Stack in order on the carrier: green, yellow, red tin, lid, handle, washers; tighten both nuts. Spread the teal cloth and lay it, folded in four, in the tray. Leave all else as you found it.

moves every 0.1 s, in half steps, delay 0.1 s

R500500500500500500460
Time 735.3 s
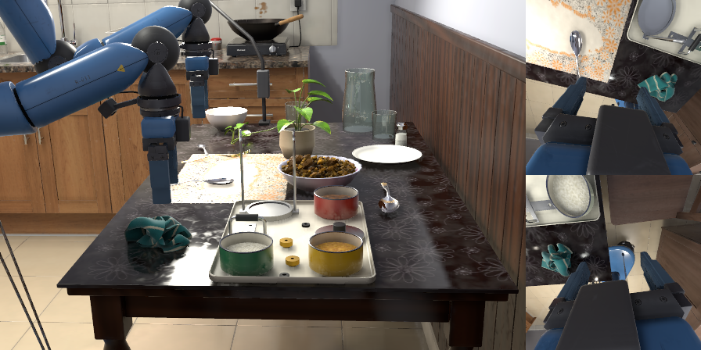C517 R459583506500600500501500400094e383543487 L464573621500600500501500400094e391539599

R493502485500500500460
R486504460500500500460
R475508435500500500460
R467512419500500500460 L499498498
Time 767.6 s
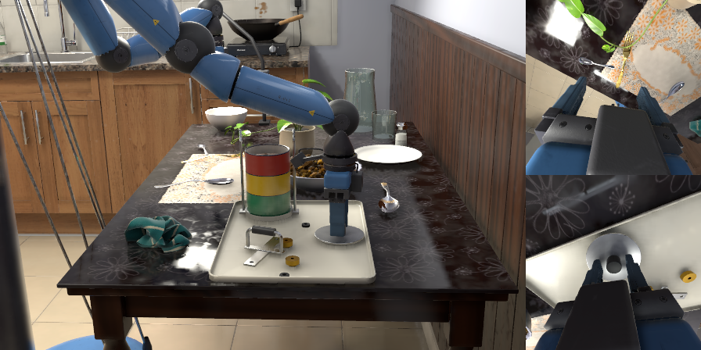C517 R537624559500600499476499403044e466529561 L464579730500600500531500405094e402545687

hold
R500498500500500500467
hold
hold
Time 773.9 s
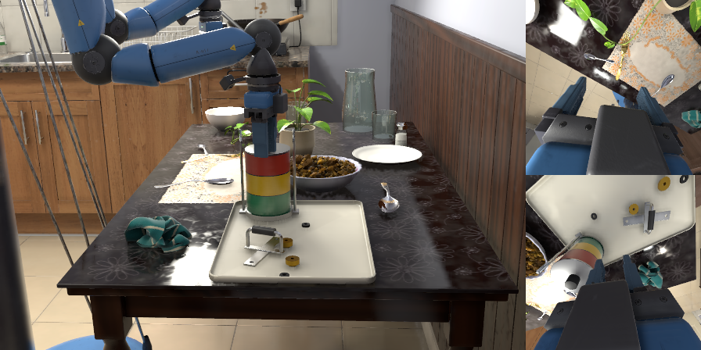C517 R500587569500600501462501407035e421534565 L464561730500600500531500405094e402527687

R494568414498504501500
R495570419500504500500
R496568426499504498500
R496556441
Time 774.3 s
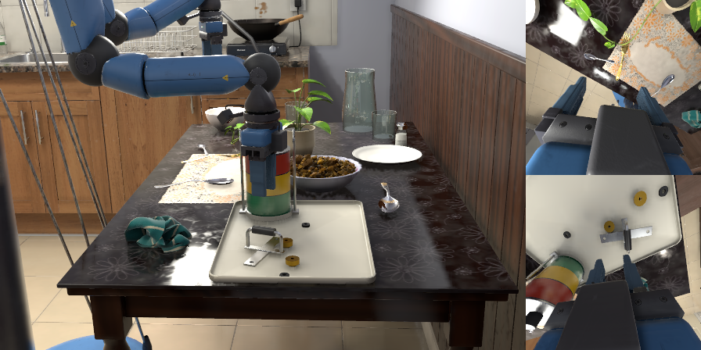C517 R499602551500600501459501409035e420534562 L464561730500600500532500405094e401527687

R497540458
R499520477
R499506493
hold
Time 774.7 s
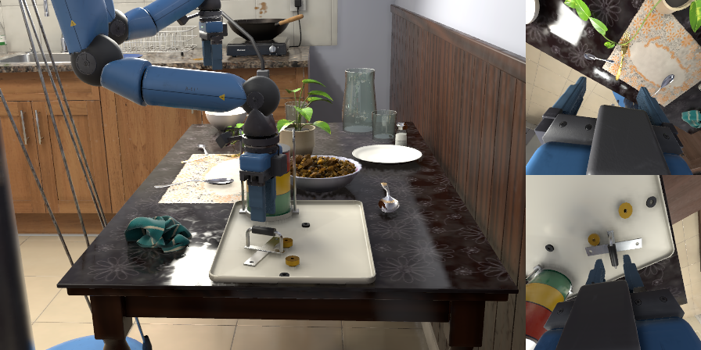C517 R499609543500600500459500409035e422533560 L464561730500600500531500405094e402527687

hold
R500520500500502500500
R500540500
R500542500498502501500
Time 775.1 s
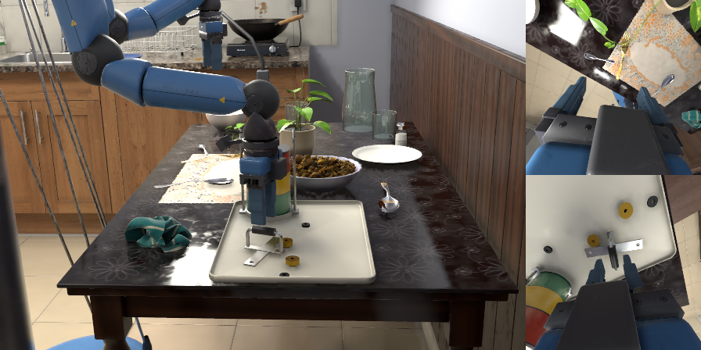C517 R499612543500600500458500409035e423533560 L464561730500600500531500405094e401527687

R501534502
R501520502
hold
hold
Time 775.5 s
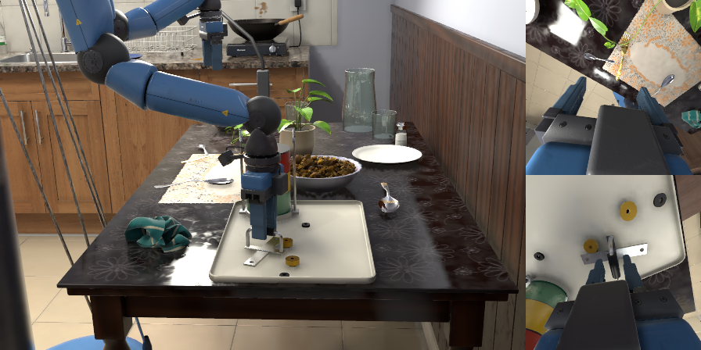C517 R499619543500600499457499410035e425533559 L464561730500600500531500405094e402527687

hold
R499500498500500500464
hold
hold
hold
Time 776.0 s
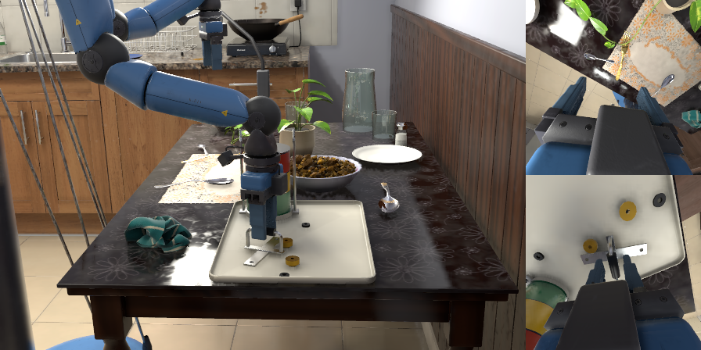C517 R499619543500600499457499410035e425533559 L464561730500600500531500405094e401527687

hold
hold
hold
hold
R498494501
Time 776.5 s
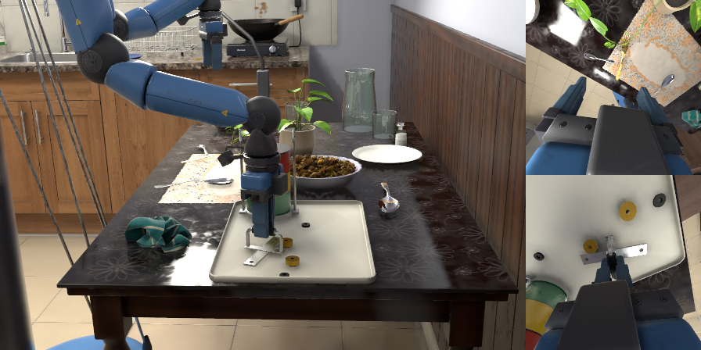C517 R499619543500600499457499410015e425533559 L464561730500600500532500405094e402527687

R501468504502496499500
R503440510502488499500
R508418522500468500500
R512408537498448501500
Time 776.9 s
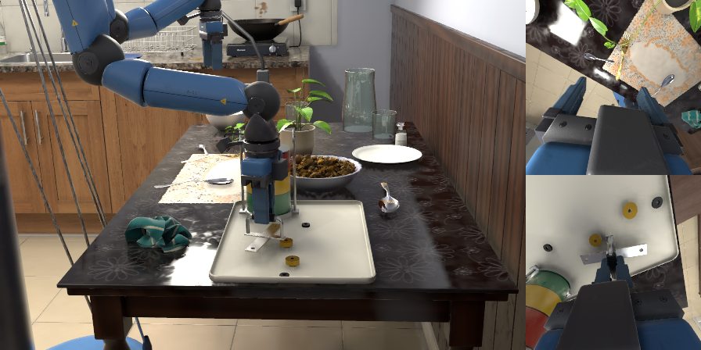C517 R499610545500600500464500407015e423533560 L464561730500600500531500405094e402527687

R515406547500440503500
R516406549501436502500
R516408551502434499500
R513410557500432497500
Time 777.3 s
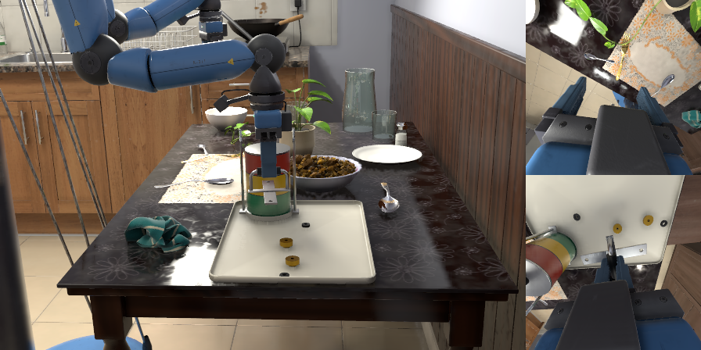C517 R502589555501600500509500400015e422533562 L464561730500600500532500405094e401527687

R511414561496432493500
R511420564497430487500
R507432572499430486500
R503446580498432488500
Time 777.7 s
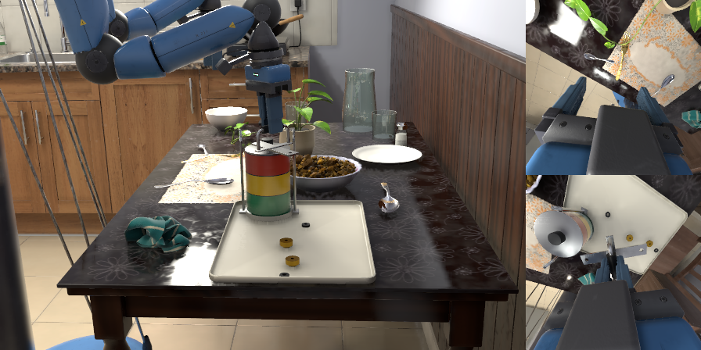C517 R505571568508600500558495419015e423533564 L464561730500600500531500405094e402527687

R499466584496432495500
R496484586497432503500
R492498584496434511500
R489508581494440515500
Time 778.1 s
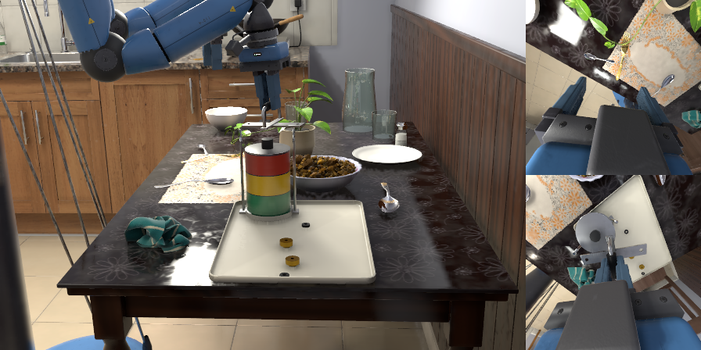C517 R504565587509600502591492458015e425533568 L464561730500600500531500405094e402527687

R489510569496450514500
R491510549498464510500
R495506525499482506500
hold
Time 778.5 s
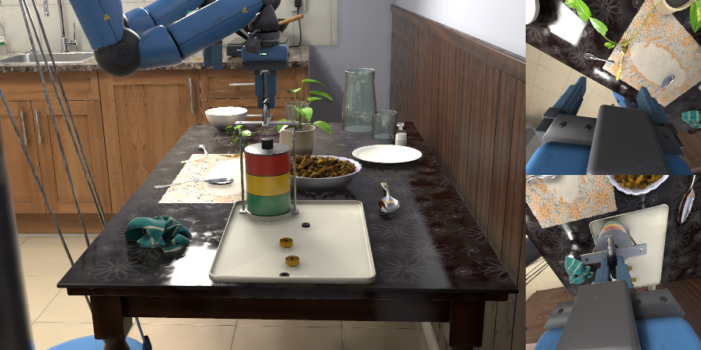C517 R502567600500600500600500491015e430531573 L464562730500600500531500405094e402527687

hold
hold
hold
hold
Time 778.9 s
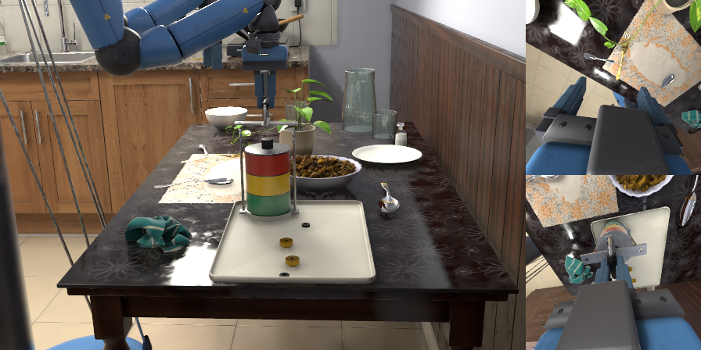C517 R502567600499600500600501491015e430531573 L464561730500600500531500405094e401527687

R499500498
R501500494
R500502490
R501502489500498497500
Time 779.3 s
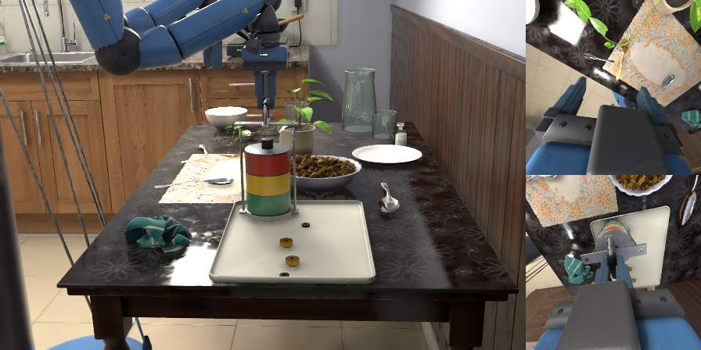C517 R502567600499600500600501491015e430531573 L464561730500600500532500405094e401527687

R500502490
R500502490
R499506493
R499508496
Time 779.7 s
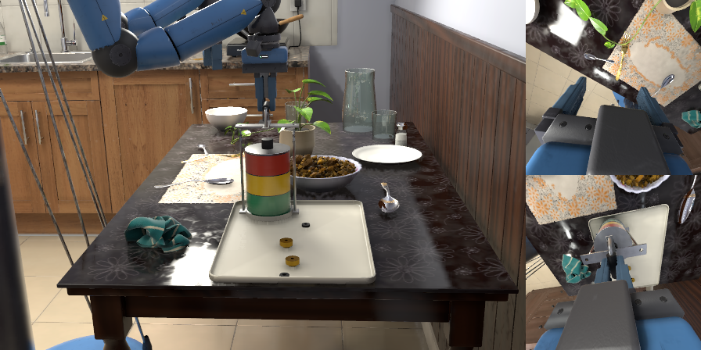C517 R502568597501600500600499492015e429531572 L464561730500600500531500405094e402527687

R500510497
R502510499
R500508500
R500508500
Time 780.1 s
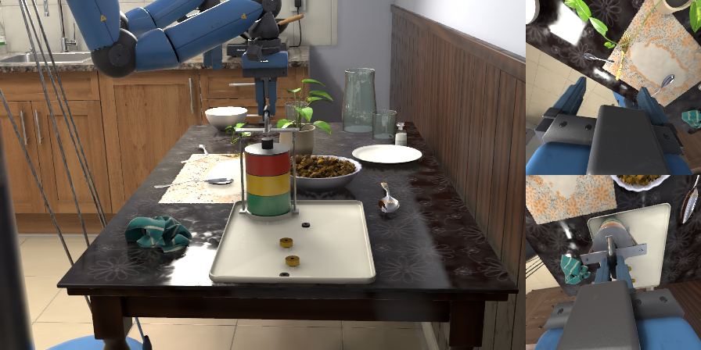C517 R502570597500600500600500492015e429532572 L464561730500600500531500405094e402527687

R500510500
R500510500
R500508500
R500508500
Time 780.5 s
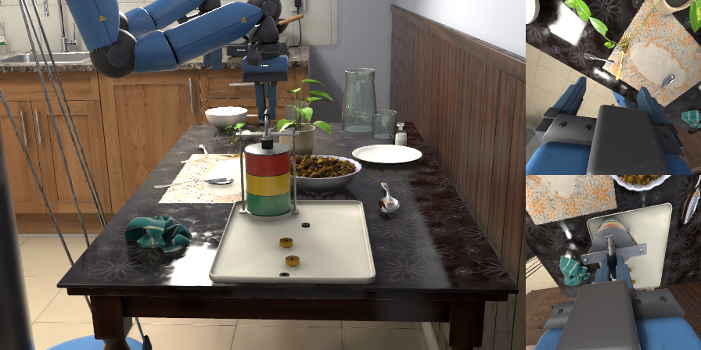C517 R502573597500600500600500492015e428532572 L464561730500600500531500405094e402527687

R500510500
R500510500
R500506500
R500498500
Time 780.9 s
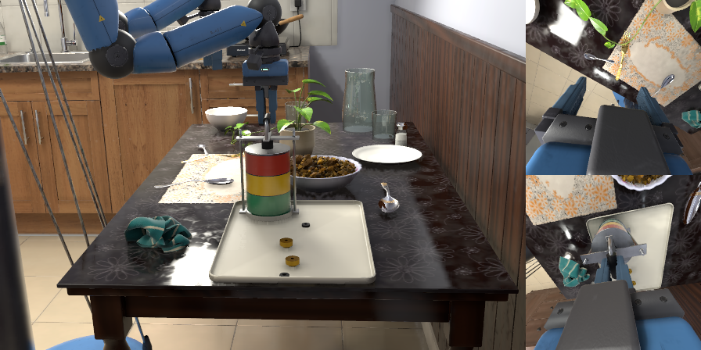C517 R502575597500600500600500492015e428532571 L464561730500600500531500405094e402527687

hold
R500500500
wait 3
R500500500500500500516
hold
